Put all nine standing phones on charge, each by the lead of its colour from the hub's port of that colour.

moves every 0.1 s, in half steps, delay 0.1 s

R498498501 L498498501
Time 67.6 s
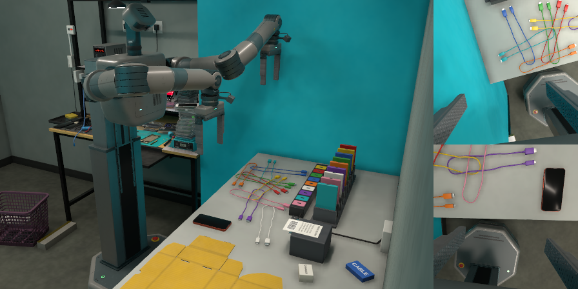C520 R497633615500600500445500416128e438554555 L566590720500600500445500416128e516560663

R498494501 L498496501
R498486501e502492500 L498486501e502492500
R500474502e502478500 L498474501e502478500
R500460502e502464500 L497458503e502462500
R500446502e502454500 L497446503e502452500
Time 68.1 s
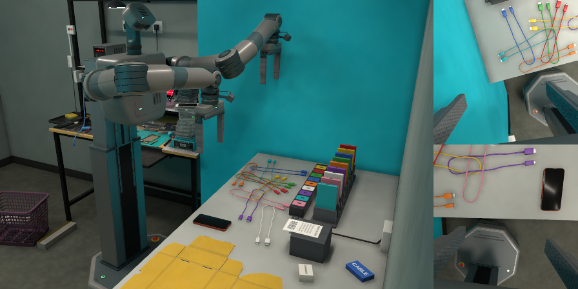C520 R497631615500600500445500416128e438552555 L566588720500600500445500416128e516558663

R498434501e502444500 L497434503e501442502
R498434501e502442500 L500434502e501442502
R498436501e502442500 L500436502e501442502
R500440502e502446500 L500442502e502446500
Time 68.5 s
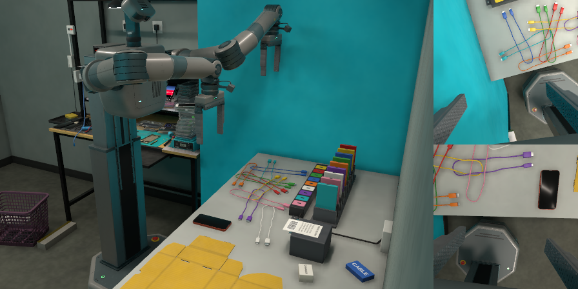C520 R497622615500600500445500416128e437543555 L565578720500600500445500416128e516548663

R500442502e502448500 L498444501e502448500
R499444504e502450500 L498444501e502450500
R497448503e502452500 L498448501e502452500
R497446503e502452500 L497448503e502452500
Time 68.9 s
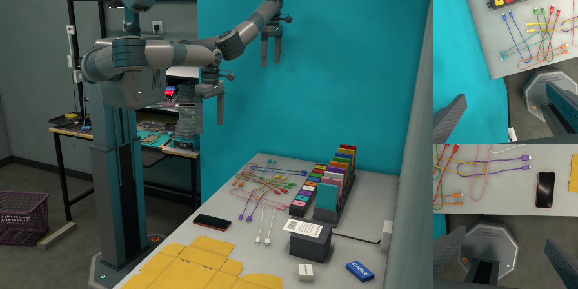C520 R497612615500600500445500416128e437533555 L566568720500600500445500416128e516539663

R498446501e502452500 L497448503e502452500
R498446501e502452500 L497446503e502450500
R500446502e502450500 L498444501e502450500
R500446502e502450500 L498444501e502450500
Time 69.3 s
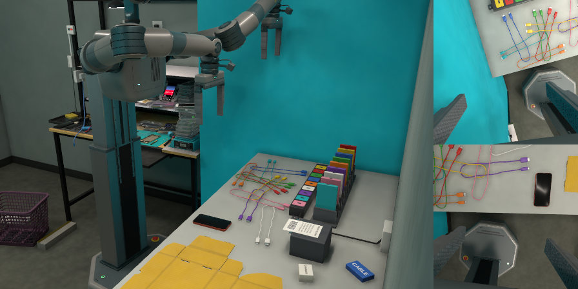C520 R497603615500600500445500416128e437524555 L565560720500600500445500416128e516530663

R500446502e502452500 L498448501e502452500
R498448501e502454500 L499450504e502454500
R498450501e502456500 L499452504e502454500
R498456501e504458501 L498456501e500458498
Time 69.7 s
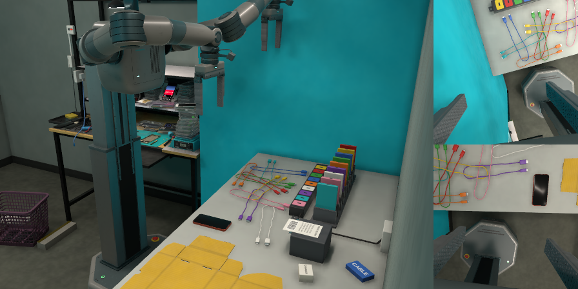C520 R497594615500600500445500416128e437516555 L565551720500600500445500416128e516521663

R498468501e504464499 L498466501e500466498
R497482503
hold
R500496502
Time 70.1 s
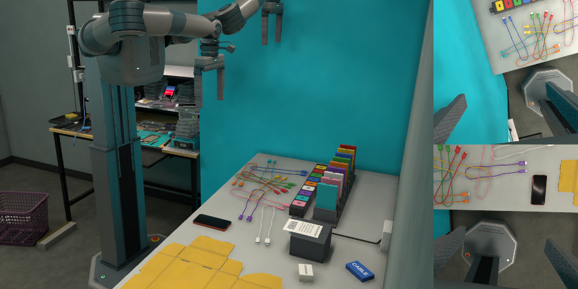C520 R497588615500600500445500416128e438509555 L565545720500600500445500416128e516515663

hold
hold
hold
hold
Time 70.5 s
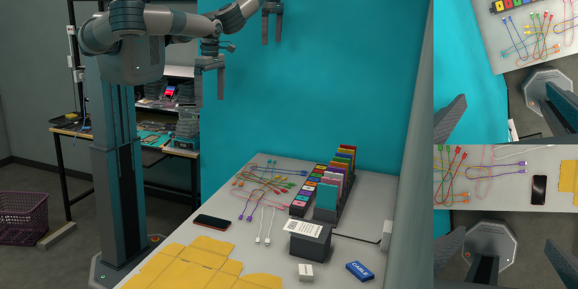C520 R497588615500600500445500416128e438509555 L566545720500600500445500416128e516515663

B501496504
B503487513
B506477523
R495500495 B508468532
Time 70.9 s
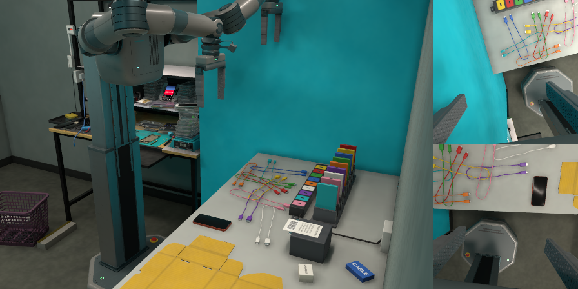C520 R498588615500600500448500415128e439508553 L564545722500600500448500415128e516514662

B510459540
B513451547
B515446554
B516442559
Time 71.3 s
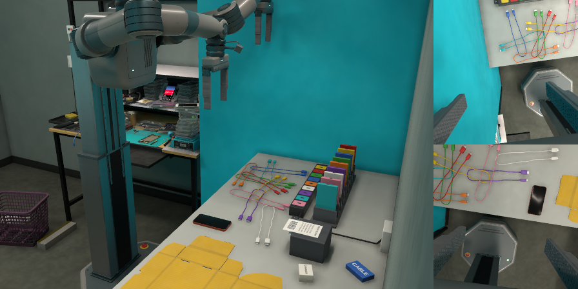C520 R503588608500600500459500409128e451509542 L555545723500600500459500409128e514515659

B517438563
B519436565
B519435565
B518436564
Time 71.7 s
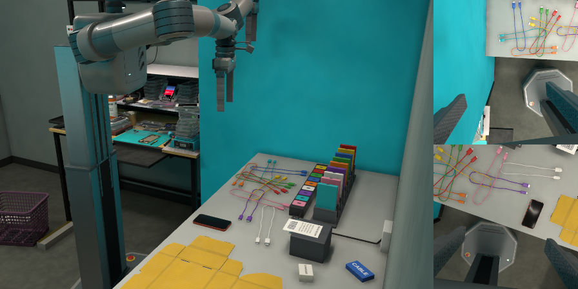C520 R512588602500600500477500403128e474509528 L541545725500600500477500403128e514515654

B517438562
B516443558
B514448553
B512454546
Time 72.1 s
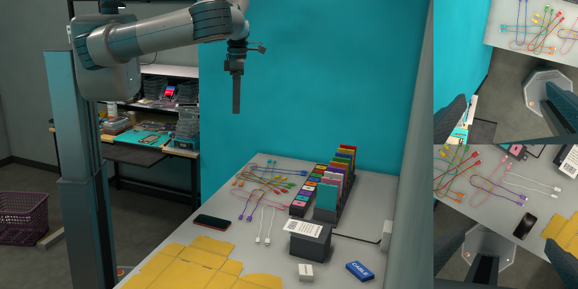C520 R522588597500600500496500400128e499509517 L528544722500600500496500400128e514514649

B510461538
B508470530
B505480521
B503490511
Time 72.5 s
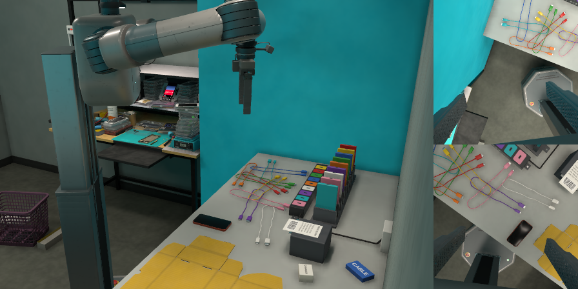C520 R528588595500600500507500400128e515508513 L520545720500600500507500400128e514514646

hold
hold
hold
hold
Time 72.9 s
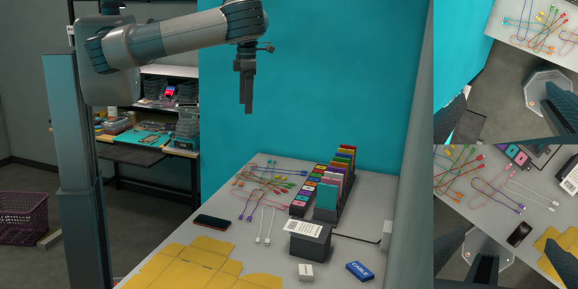C520 R528588597500600500508500400128e518508513 L519545722500600500508500400128e515514646

hold
hold
hold
hold
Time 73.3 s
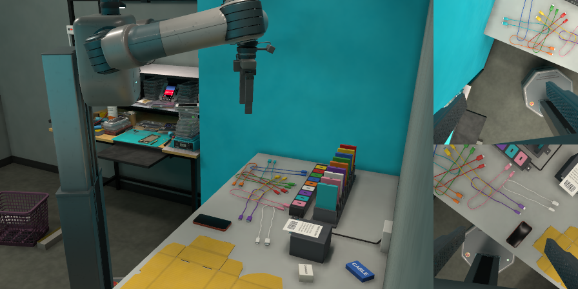C520 R529588596500600500508500400128e518508513 L519545721500600500508500400128e514514646

hold
R487504493504504507460 L479514511500496500460e497490495
R479512483509510514460 L459532523500494498460e492470492
R474524469517518525460 L432556535500490498460e495474503
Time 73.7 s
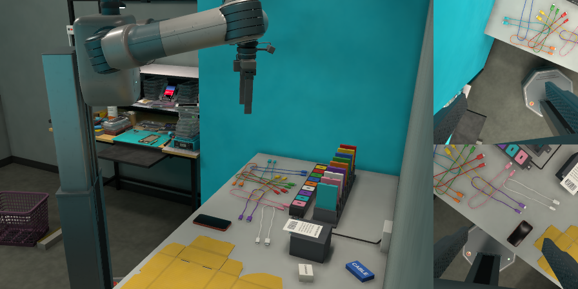C520 R528589596498600501506501400104e518509512 L518546722500600500509500400110e514514645

R474532461522526530460 L411574546500486498460e505498522
R476538455528534538460 L395592553500480498460e515526541
R479540452531540540475 L388606555500476500484
R483538451536544539500 L386616545500470502500
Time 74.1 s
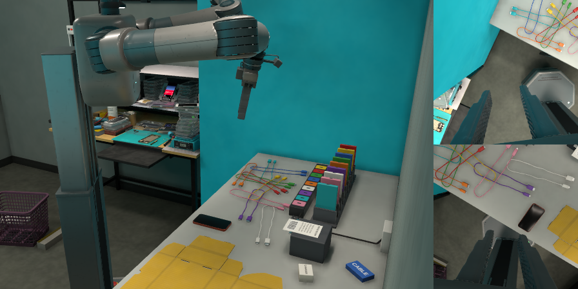C520 R524594589481597516489514402026e514518500 L504559730502600500517499402040e514512648

R490534448538546538500 L390624531501464506500
R496532448537550534500 L393632516500460508500
R503528445538552532500 L399638502498456510500
R511524447537554527500 L404642489495452511500e503612530
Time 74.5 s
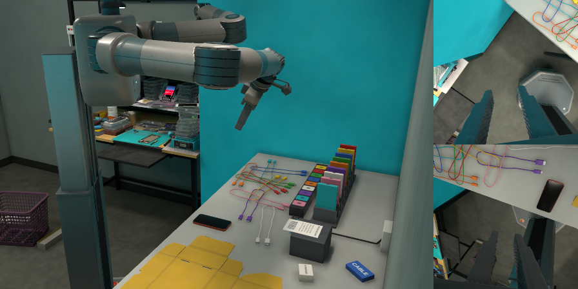C520 R523600580469585543459529414025e502531481 L486581734499600499537500407040e518524658

R518520451537556525500 L410644482493448513500e498616524
R529514458536558521500 L413644475493446513500e492616517
R536510463537560519500 L417648470491446512500
R546500470538560515500 L420646464489446512500
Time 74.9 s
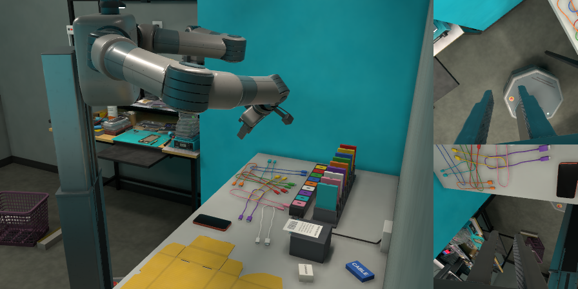C520 R526604572476568569429537440025e486541466 L471605731493600494564499423040e518543663

R553494478536560513500 L422646463489446512500
R562484492536562511500 L423646459487448509500
R572476509535562510500e461520480 L426646458488450507500
R578464535536560511500e488522497 L426646456488454505500
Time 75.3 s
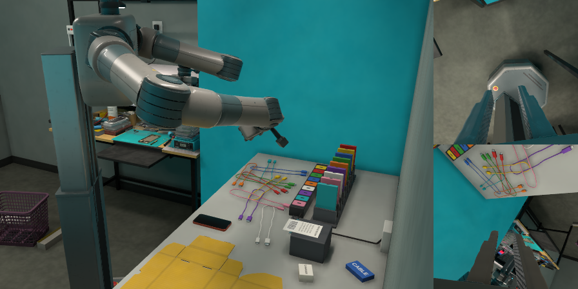C520 R536603568500550587411539477025e473546458 L458631724490598484584500446040e514563666

R580458560536558511500 L426644456491456504500
R578468578531558516500 L425644453491460504500
R568490584525558523500 L425642451493464502500
R550526574515556530500 L426642449496470501500
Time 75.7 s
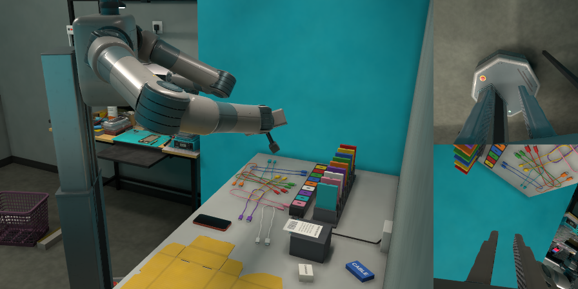C520 R550598578527534590407533516025e473550459 L446656716493597476595500469040e508581669

R530560556506556536500 L424640449498474501500e436598483
R509590531497556538500 L422638446500480500500e429598471
R494612507491556537500 L421638444500484500500e426592464
R482624481488558534500 L421638444502488499500e427582462
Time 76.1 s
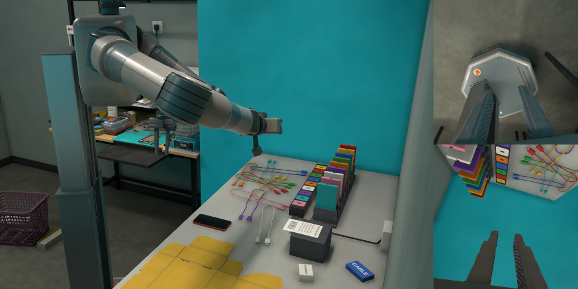C520 R555608587548538579412512547025e484547465 L434680707496596474599500484040e497598668

R472624464486558532500e544512539 L421636442504490499500
R464608452488556526500 L423630443504492499500
R463588450491552519500 L429620446504494499500
R465564457495544511500 L442598457504496499500
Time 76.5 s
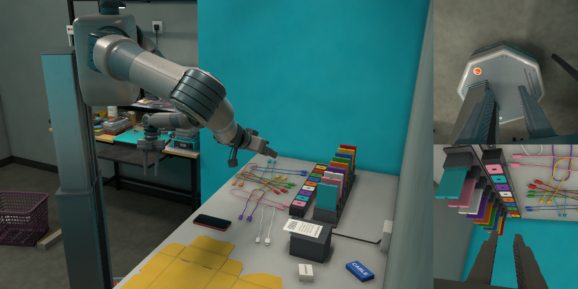C520 R551628581562552558431502572025e492547472 L421703697498597475599500489040e484611662

R473542465498534508500 L456572469504496501500
R485522478499522504500 L473542483
R492508490
L496506499
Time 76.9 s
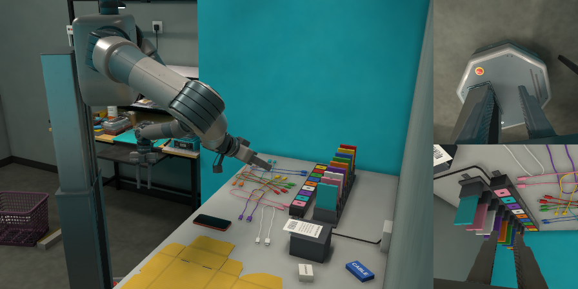C520 R547635575570556545446500584025e491554473 L414715692498597477600500492040e476618659

hold
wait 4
R497496503 L497498503
R495496505
hold
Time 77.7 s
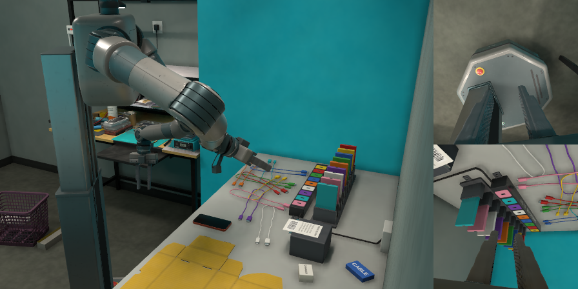C520 R547636575570556544446500584025e491554473 L414715692498597477600500492040e476618659

R497496503
L498500501
hold
R498498501
B502502504
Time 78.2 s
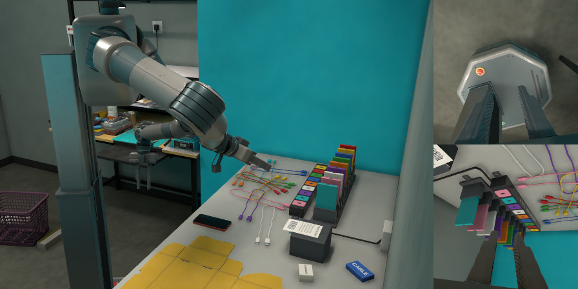C520 R547635575570556544446500584025e491554473 L414715692498597477600500491040e476618659

B508510516
B515521533
B522530549
B526537560
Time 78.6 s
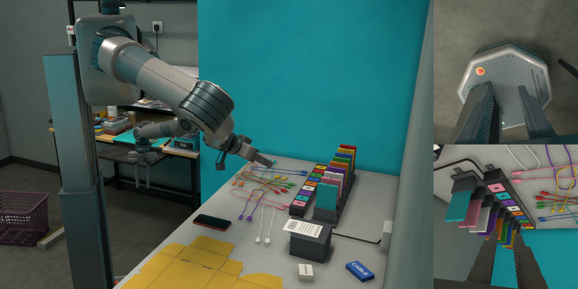C520 R550635586568555548442499582025e501554483 L412714696499597477600500497040e476618668

B529541565
B528541564
B525536558
B520529548
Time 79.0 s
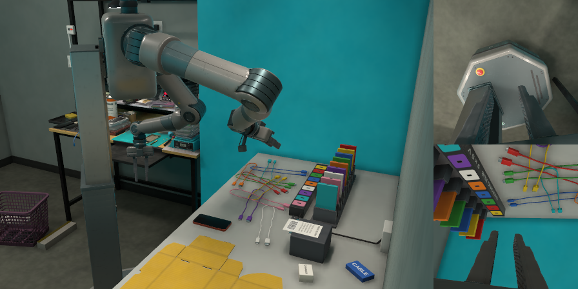C520 R563636636557556560428500569025e533554523 L406715718503597477599501515040e474618700

B514520533
B507509516
hold
hold
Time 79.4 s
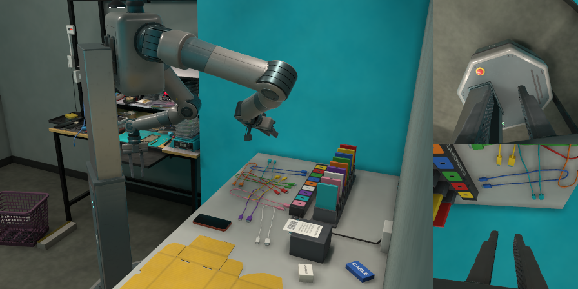C520 R564635663551556565421500561025e547554547 L400715727506597477597500526040e469618717

hold
hold
hold
hold
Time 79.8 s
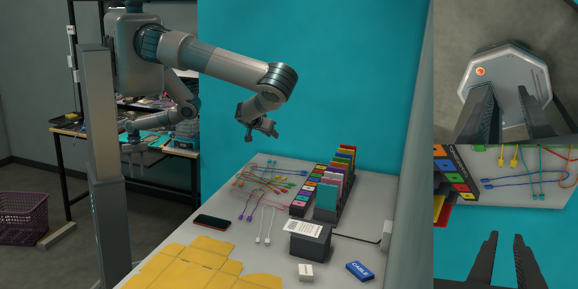C520 R564635660551556566421500561025e547554546 L400715726506597478597500526040e470618716

hold
hold
hold
hold
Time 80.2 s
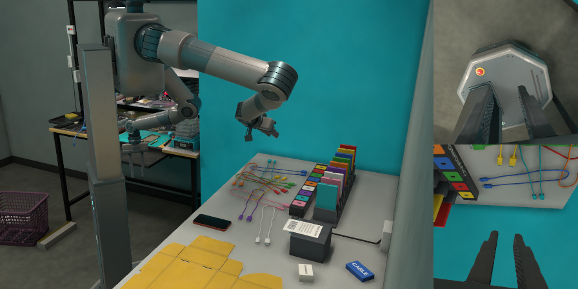C520 R565635662551556565421500561025e547554547 L400715726506597477597500526040e470618717

hold
hold
R510506486495494503500
R522516466488484507500
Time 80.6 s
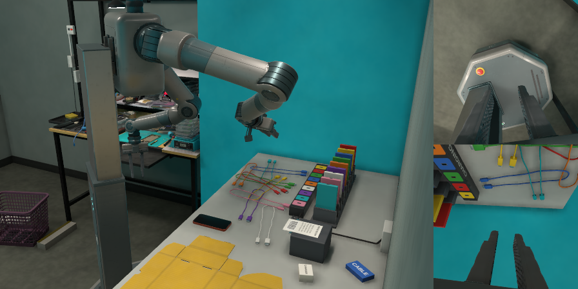C520 R565635661551556565421500561025e547554546 L400715726506597477597500526040e470618716

R544538438478472513500e490442465
R553552433476462515500e496436474
R542554479490456508500
R521546542509452498500
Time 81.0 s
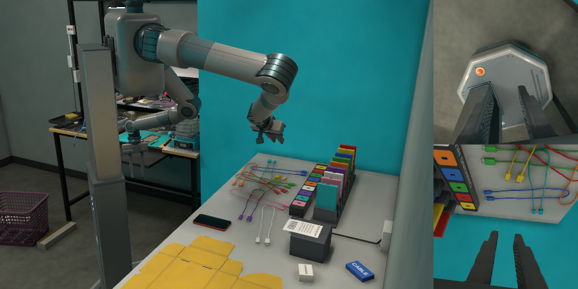C520 R571641653539565565414501550025e546547541 L400715726506597477597500526040e470618716

R493534589523460491500
R476518607531472489500
R466504607533484489500
R460512589531502489500
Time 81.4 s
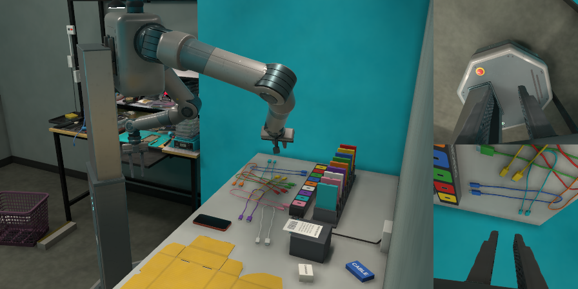C520 R573648664523558578404500528025e545558544 L400715726506597477597500526040e470618717

R456532564525522490500
R462558512511542496500
R476580447493558504500e439584488
R488598413481558510500
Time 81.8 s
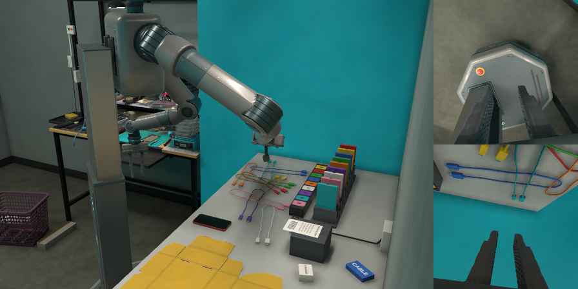C520 R566653675531546583406500535025e536581545 L400715726506597477597500526040e470618716

R493618418481546510500
R494614447488528507500
R496596474
R498564491498506501500
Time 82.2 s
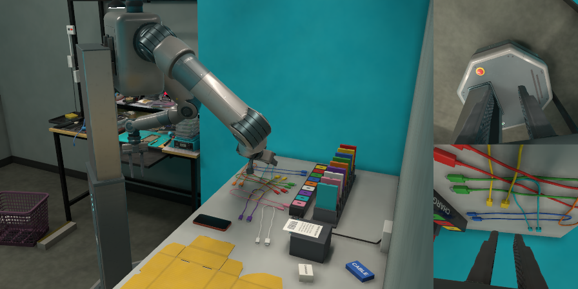C520 R565671662550555567420500559025e528591544 L400715726506597477597500526040e470618716

R497534497
hold
hold
hold
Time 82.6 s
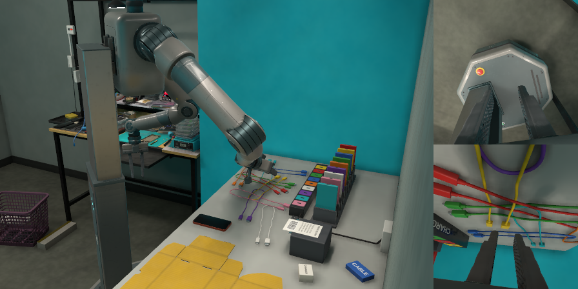C520 R565680661551556566421500561025e525596546 L400715726506597477597500526040e470618716

R511498515498502500500
R525500533498504500500
R537504550500506500500
R542510555500506500500
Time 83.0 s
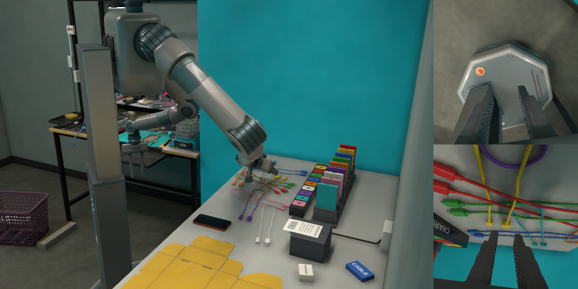C520 R568680664552556565422500562025e526597548 L400715726506597477597500526040e470618716

R531522542
R519530525
R506524510500502500500
hold
